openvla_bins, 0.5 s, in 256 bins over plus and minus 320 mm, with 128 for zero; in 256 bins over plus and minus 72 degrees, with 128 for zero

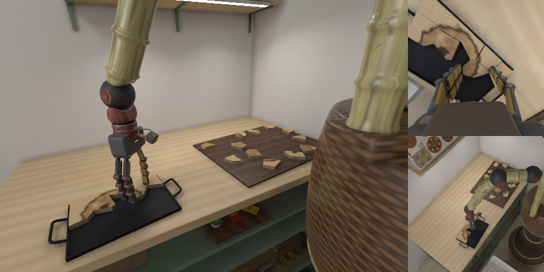R -203 152 590, 5 93 37, 26 -36 89, 77. Base. Camera 385, -5 -93 -36

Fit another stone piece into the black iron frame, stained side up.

153 108 146 128 136 131 144 128 128 128
